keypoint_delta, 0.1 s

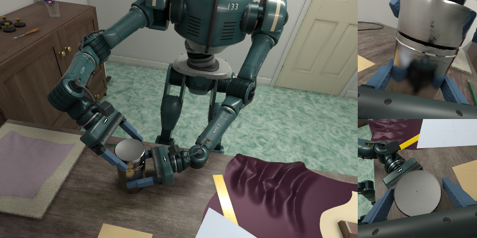R -86 462 380, 70 69 -18, -24 0 -97, 91. L -94 551 379, -96 10 -24, -25 0 97, 79. Camera 613, 6 66 75, 100 -9 0

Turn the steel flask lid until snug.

R500500498491502476509502531 L500500500502500490497500510
